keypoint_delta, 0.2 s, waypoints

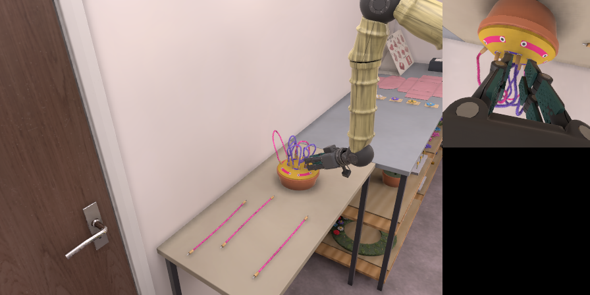R 310 720 1153, -50 52 69, -81 0 -59, 22. Base. Camera 847, -4 48 88, 100 8 0

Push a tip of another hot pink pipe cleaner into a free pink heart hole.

R506499492500497500500497500 B500500500
